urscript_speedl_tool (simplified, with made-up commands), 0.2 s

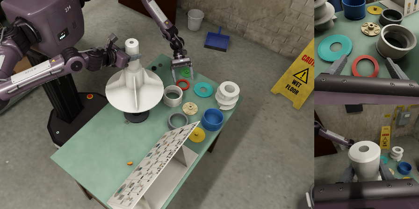R -82 769 814, 64 42 64, 71 -1 -70, 55. L 182 1159 1009, 20 61 -76, -97 0 -25, 96. Base. Camera 1915, 2 82 58, 100 -2 0

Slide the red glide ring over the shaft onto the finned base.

right: speedl(in_tool([-0.126, 0.002, 0.056, 0.00, 0.00, 0.00]), a=5)
right: rq_move(152)
left: speedl(in_tool([0.001, 0.001, 0.000, 0.00, 0.00, 0.00]), a=5)
left: rq_move(33)
set_base([0.000, 0.000, 0.00])
